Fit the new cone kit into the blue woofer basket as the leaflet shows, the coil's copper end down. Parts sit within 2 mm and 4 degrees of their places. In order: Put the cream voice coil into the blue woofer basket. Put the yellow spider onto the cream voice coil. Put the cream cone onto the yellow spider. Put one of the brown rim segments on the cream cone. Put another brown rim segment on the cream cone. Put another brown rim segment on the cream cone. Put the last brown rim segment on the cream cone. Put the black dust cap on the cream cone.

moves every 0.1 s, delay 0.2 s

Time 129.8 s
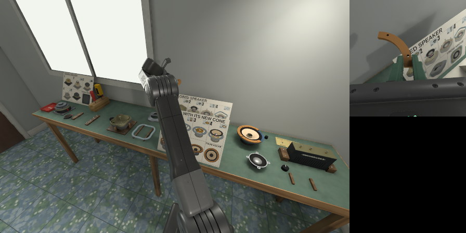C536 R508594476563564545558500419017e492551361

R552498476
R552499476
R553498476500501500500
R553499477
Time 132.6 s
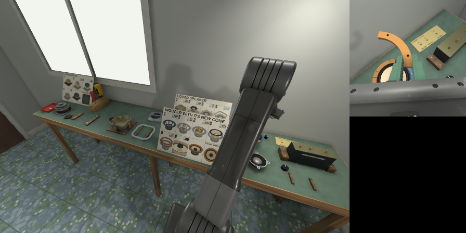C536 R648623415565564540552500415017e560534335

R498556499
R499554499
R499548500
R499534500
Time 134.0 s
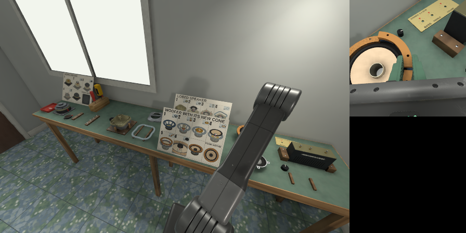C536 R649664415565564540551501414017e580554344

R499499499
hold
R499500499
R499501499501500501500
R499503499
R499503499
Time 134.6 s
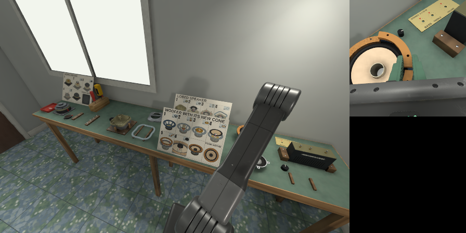C536 R648664415565564540551501414017e580554344

R499504499
R499504499
R499504499
R499504499
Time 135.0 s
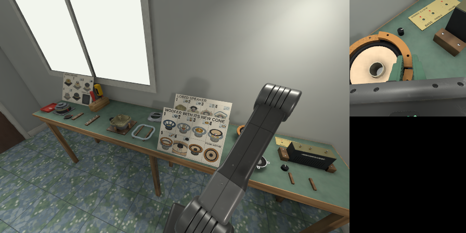C536 R648666415565565540551502414017e581556345

R499503499
hold
hold
hold
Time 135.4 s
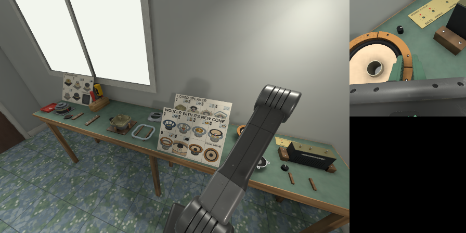C536 R648668415565565540551502414017e582556345

R499499500500500500510
R499499500500500500508
hold
hold
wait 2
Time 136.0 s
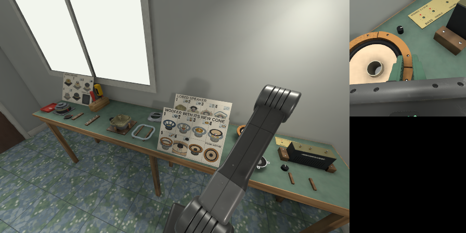C536 R648668415565565540551502414022e582557345

R498497498
R494486494
R488474488
R476474476
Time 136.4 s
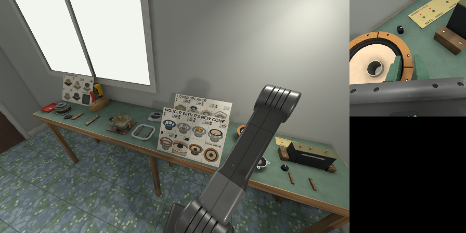C536 R648668415565565540551502414025e582556345

R465482465500500500536
R460489460
R459494460
R459498460
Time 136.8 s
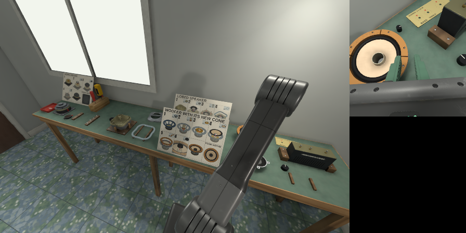C536 R639659406565565540551502414025e575545338

R459499460
R458500460499504500500
R457500460499508501500
R455500463499513501500
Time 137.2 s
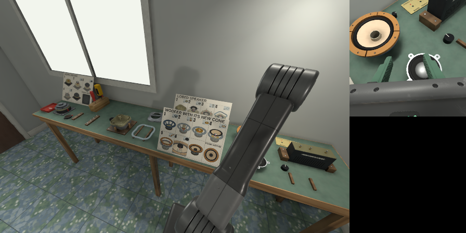C536 R620657387565564540551502414061e567534329

R454500465499517501500
R451501467499520501500
R450500470499520501500
R447500475499520501500
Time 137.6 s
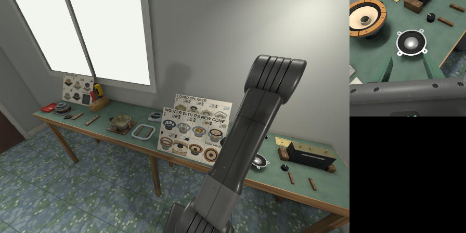C536 R601657372571566526532502405061e554530334

R446501479499520501500
R444501484498520501500
R445500488498520501500
R453500492499516501500
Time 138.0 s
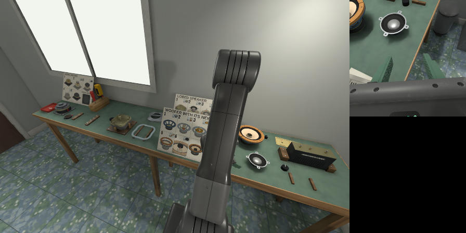C536 R581657363574567507508502400061e536529340

R466501495499512501500
R482501498
R494501500500503500500
R500500499500501500500
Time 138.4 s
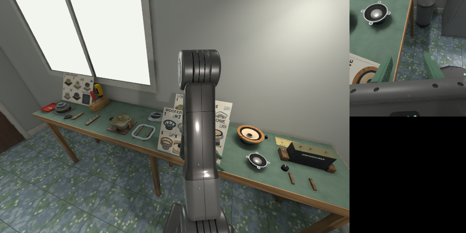C536 R561657359572568488484500401061e514530342

hold
hold
hold
hold
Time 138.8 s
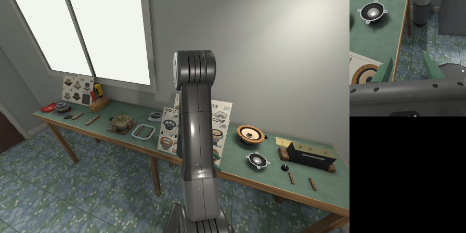C536 R561657359572568487483500402061e514530342

hold
R501501499
hold
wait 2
B500501500
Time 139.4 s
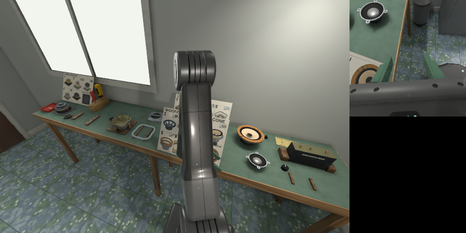C536 R561657359572568487483500402061e514530343

B501504500
B501509500
B501514500
B501519500
B502524500
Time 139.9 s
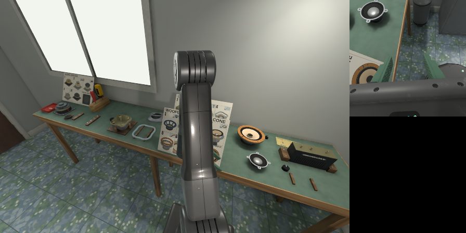C536 R561657359572568487483500402061e513530343

B503529500
B503533500
B503537500
B504541500
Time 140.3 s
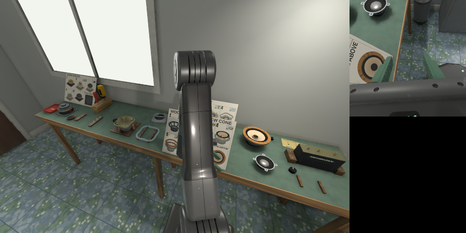C536 R561657359572568487483500402061e512530344

B505545500
B505549500
B505553500
B505557500
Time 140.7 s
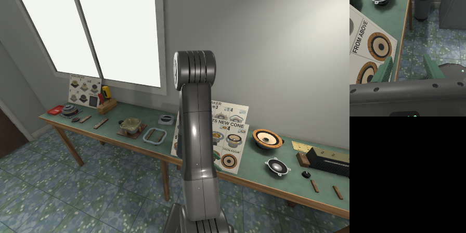C536 R561657359572568487483500402061e511530344

B505560500
B505562500
B506565500
B506567500
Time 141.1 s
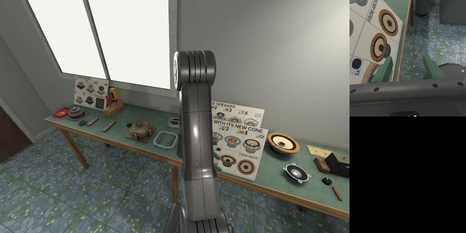C536 R561657359572568487483500402061e511530344

B506569500
B507571500
B507573500
B507574500
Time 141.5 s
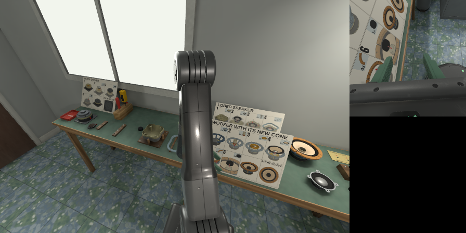C536 R561657359572568487483500402061e510530345

B507575500
B507576501
B506576501
B506576500
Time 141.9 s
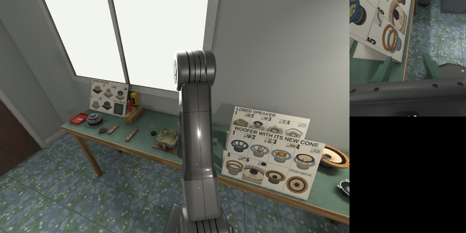C536 R561657359572568487483500402061e510530345

B507575500
B507575500
B507574500
B507572500
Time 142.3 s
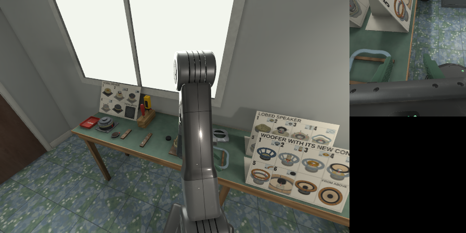C536 R561657359572568487483500402061e514530343

B507570500
B506569500
B506567500
B506564500
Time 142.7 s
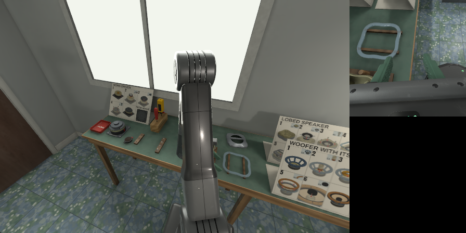C536 R561657359572568487483500402061e511530344

B506561500
B505558500
B505555500
B504552500
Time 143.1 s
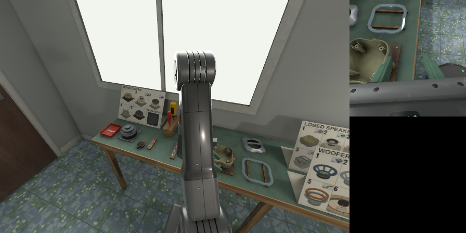C536 R561657359572568487483500402061e511530344

B504548500
B504544500
B504540500
B503535500
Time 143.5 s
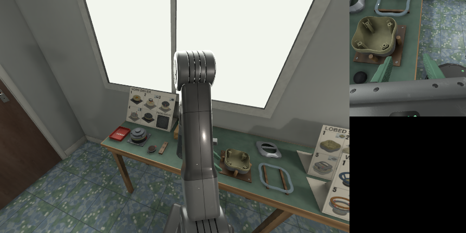C536 R561657359572568487483500402061e512530344

B503531500
B503527500
B502522500
B501517500
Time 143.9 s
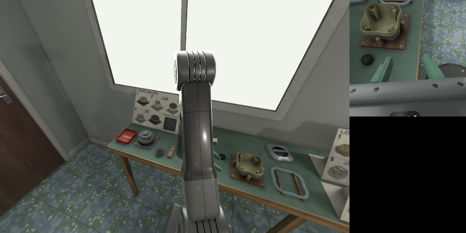C536 R561657359572568487483500402061e514530343

B501512500
B501507500
hold
hold
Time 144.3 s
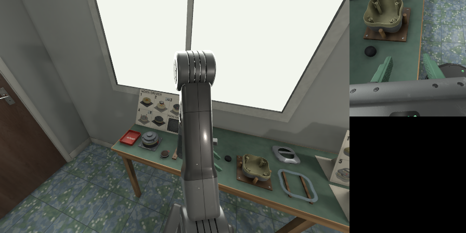C536 R561657359572568487483500402061e514530343

R502501501
R511507515
R521514529
R526517536
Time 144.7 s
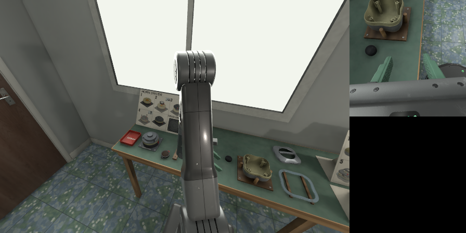C536 R561657360572568487483500402061e514530343

R526517537
R526517537
R525517537
R524515535
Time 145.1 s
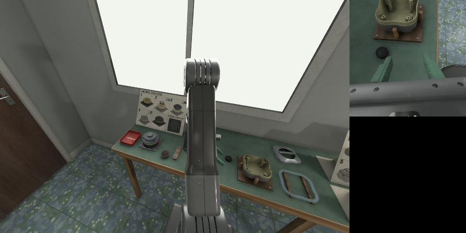C536 R572665375572568487482500402061e524541356

R522513530
R516510521
R509506513
R504502506
